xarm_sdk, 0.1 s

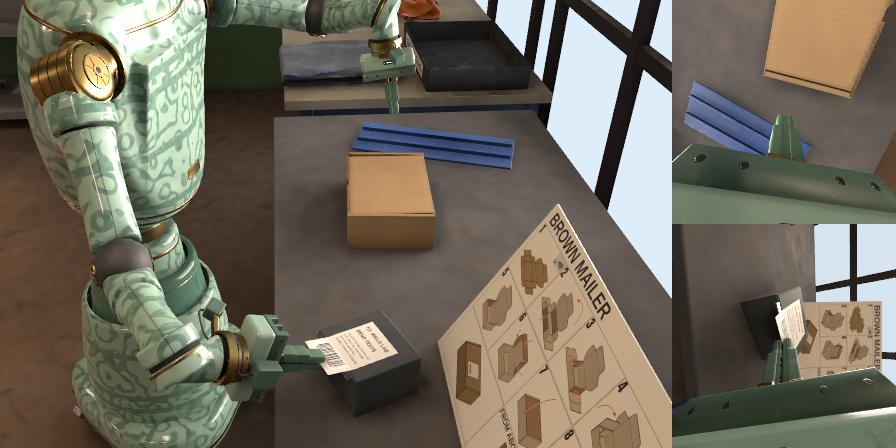R 543 -494 86, 69 58 -42, 32 28 91, 2. L 538 212 161, 18 -6 -98, -96 -23 -17, 0. Base. Camera 736 -1193 794, -19 81 -55, 97 23 0
right.set_servo_cartesian([542.9, -493.8, 85.8, 114.8, 0.4, 130.3])
right.set_gripper_position(12)
left.set_servo_cartesian([538.4, 212.2, 160.7, -170.3, -5.5, -77.7])
left.set_gripper_position(0)
base.move(0.0, 0.0, 0.0)

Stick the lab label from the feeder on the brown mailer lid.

right.set_servo_cartesian([543.9, -493.0, 102.3, 115.4, 0.6, 130.5])
right.set_gripper_position(0)
left.set_servo_cartesian([538.9, 212.2, 160.6, -170.3, -5.5, -77.7])
left.set_gripper_position(2)
